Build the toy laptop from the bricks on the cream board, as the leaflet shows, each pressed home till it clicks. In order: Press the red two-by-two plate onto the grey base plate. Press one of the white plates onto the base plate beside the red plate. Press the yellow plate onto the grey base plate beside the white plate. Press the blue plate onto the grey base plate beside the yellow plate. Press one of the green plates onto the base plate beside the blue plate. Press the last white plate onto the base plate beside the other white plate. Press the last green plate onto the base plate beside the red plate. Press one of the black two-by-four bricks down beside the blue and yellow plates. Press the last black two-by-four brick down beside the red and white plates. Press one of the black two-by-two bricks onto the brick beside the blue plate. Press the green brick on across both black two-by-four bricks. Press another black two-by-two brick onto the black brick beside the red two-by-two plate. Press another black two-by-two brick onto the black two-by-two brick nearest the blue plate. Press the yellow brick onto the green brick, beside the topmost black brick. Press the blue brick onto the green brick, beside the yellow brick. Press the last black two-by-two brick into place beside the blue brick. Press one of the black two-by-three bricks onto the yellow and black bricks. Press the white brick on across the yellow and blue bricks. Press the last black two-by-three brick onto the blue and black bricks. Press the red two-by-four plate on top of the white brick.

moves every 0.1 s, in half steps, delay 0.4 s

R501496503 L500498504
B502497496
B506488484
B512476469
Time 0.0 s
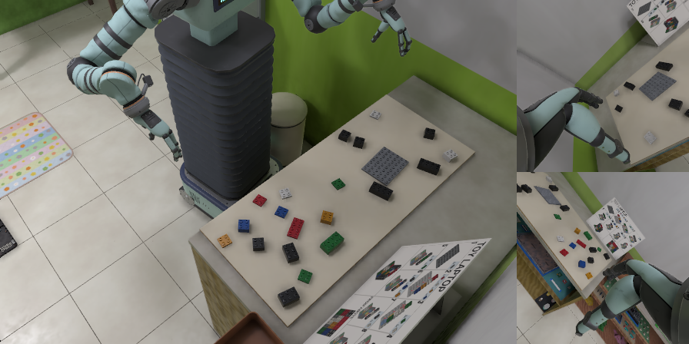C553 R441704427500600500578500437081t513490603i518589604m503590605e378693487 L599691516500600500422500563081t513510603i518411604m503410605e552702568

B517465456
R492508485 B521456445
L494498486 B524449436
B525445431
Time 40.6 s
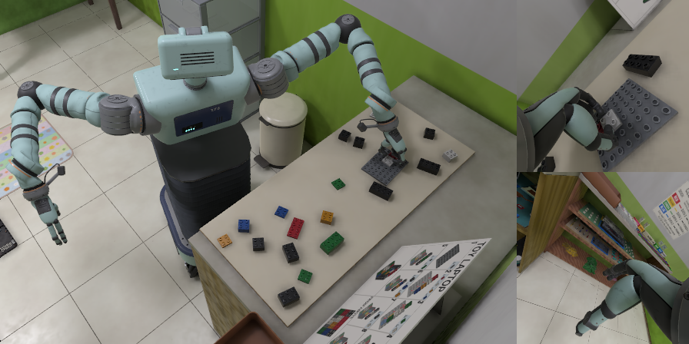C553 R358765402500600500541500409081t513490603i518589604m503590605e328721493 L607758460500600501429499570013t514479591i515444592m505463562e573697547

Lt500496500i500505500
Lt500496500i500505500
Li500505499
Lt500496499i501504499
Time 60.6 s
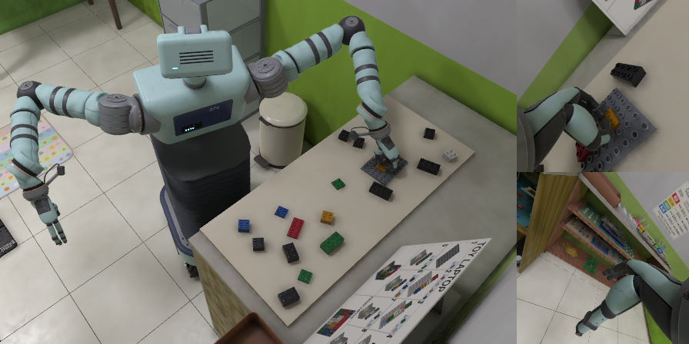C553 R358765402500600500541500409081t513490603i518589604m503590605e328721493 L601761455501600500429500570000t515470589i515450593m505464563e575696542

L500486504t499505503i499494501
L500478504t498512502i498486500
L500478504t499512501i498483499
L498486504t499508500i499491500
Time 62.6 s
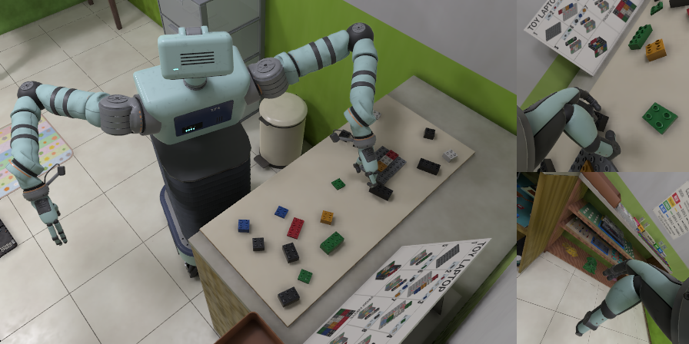C553 R358765402500600500541500409081t513490603i518589604m503590605e328721493 L579755436501600501460499592027t513488591i513434591m505464563e580694530

L404498463499538502500
L402500467499538502500
L402500471499538502500
L404500476499538502500
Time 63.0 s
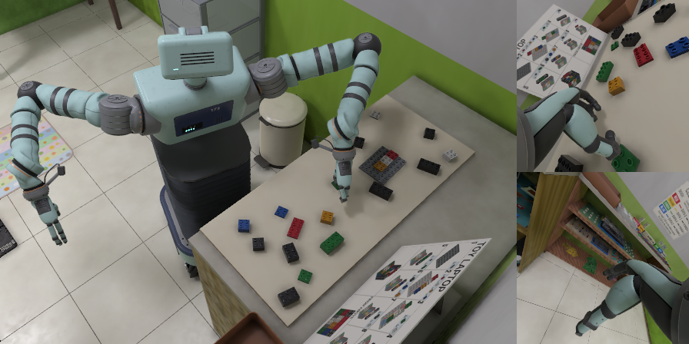C553 R358765402500600500541500409081t513490603i518589604m503590605e328721493 L559755425500600501488499599027t513488591i513434591m505464563e583693515

L415500482499538502500
L428502487499536502500
L447506493499528502500e487496457
L466506496499516502500e489496469
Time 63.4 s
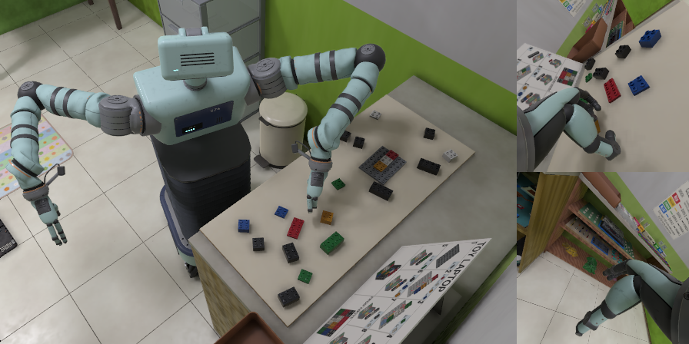C553 R358765402500600500541500409081t513490603i518589604m503590605e328721493 L537756417500600501517499598027t513488591i513434591m505464563e582691498

L482502500e495500484
L495500502500502500500e499504493
hold
hold
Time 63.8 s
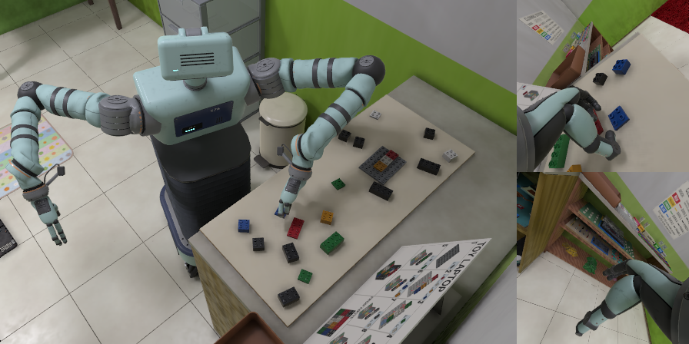C553 R358765402500600500541500409081t513490603i518589604m503590605e328721493 L521757413500600501542499591027t513488591i513434591m505464563e579691486

hold
hold
hold
L503498504
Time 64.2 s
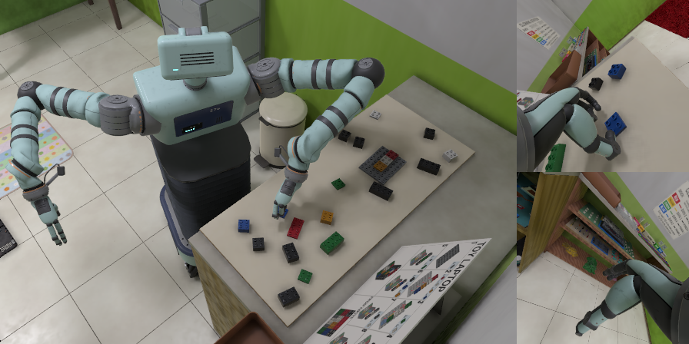C553 R358765402500600500541500409081t513490603i518589604m503590605e328721493 L519758413500600501545499589027t513488591i513434591m505464563e579691484

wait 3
L499504502t500499500i500501500
L497512501
L497516501
L499514502
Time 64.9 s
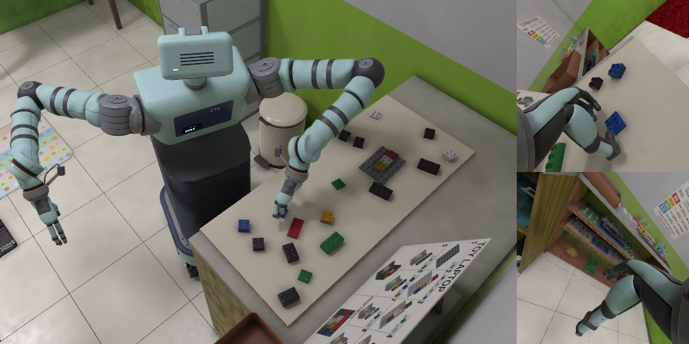C553 R358765402500600500541500409081t513490603i518589604m503590605e328721493 L519758413500600501545499590027t513488591i513434591m505464563e579691484

L498514504
L498514504
L501510503
L501506503
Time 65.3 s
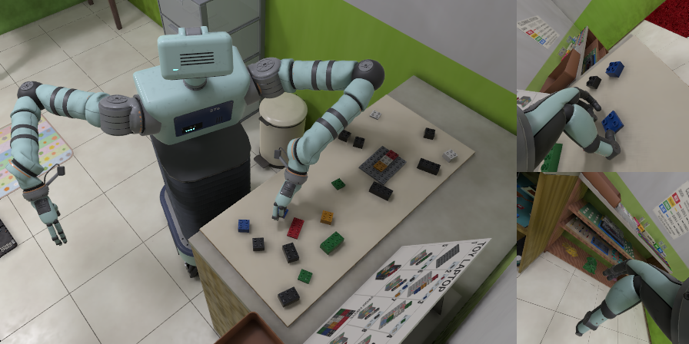C553 R358765402500600500541500409081t513490603i518589604m503590605e328721493 L519760413500600501545499590026t513487591i513434591m505464563e579692483

L501504503
L501504503
hold
L501502503500500500500
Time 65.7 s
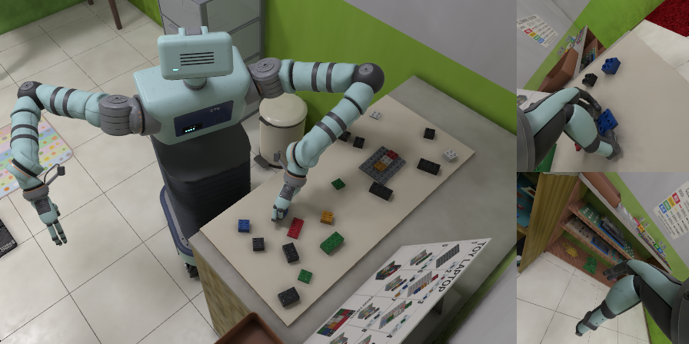C553 R358765402500600500541500409081t513490603i518589604m503590605e328721493 L519764413500600501545499590025t513487591i513434591m505464563e579694482

Lt500498500i500502501
Lt500496500i500505501
hold
L501502503
